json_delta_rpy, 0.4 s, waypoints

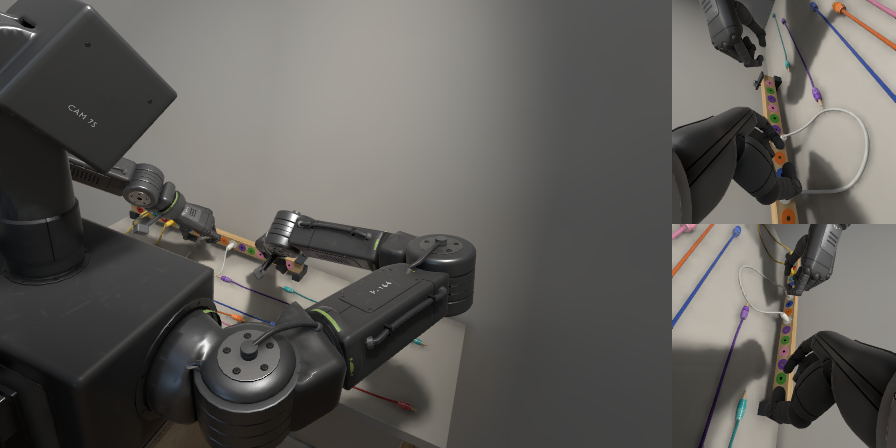R 533 -19 77, 41 -17 -90, 44 90 3, 10, tips 14 23 91, 14 56 91, 6 36 62, -8 34 56, -18 33 50. L 541 179 60, 42 14 -90, -34 94 -1, 10, tips 14 -23 90, 15 -56 91, 6 -37 62, -8 -34 55, -18 -33 50. Base. Camera -172 -333 647, 84 23 -50, 35 -92 16

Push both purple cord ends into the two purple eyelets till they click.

{"right": {"position": {"x": -5.2, "y": -93.8, "z": -2.4}, "rotation": {"roll": 0.4, "pitch": 3.0, "yaw": -24.4}, "grip": 0.12, "thumb": {"thumb_x": -0.3, "thumb_y": -0.3, "thumb_z": -0.3}, "index": {"index_x": 0.0, "index_y": -0.2, "index_z": -0.2}, "middle": {"middle_x": 0.0, "middle_y": 0.0, "middle_z": 0.1}, "ring": {"ring_x": 0.0, "ring_y": 0.1, "ring_z": -0.7}, "little": {"little_x": 0.1, "little_y": 0.0, "little_z": 0.1}}, "left": {"position": {"x": -11.4, "y": -34.1, "z": 6.0}, "rotation": {"roll": -1.3, "pitch": 2.5, "yaw": 30.5}, "thumb": {"thumb_x": 0.2, "thumb_y": 0.5, "thumb_z": 0.4}, "index": {"index_x": 0.0, "index_y": 0.1, "index_z": 0.0}, "middle": {"middle_x": 0.0, "middle_y": 0.3, "middle_z": -0.1}, "ring": {"ring_x": -0.1, "ring_y": 0.0, "ring_z": 0.0}, "little": {"little_x": 0.2, "little_y": -0.2, "little_z": 0.1}}, "base": {"forward": 0.2, "left": 0.1, "turn_left": 0.0}}
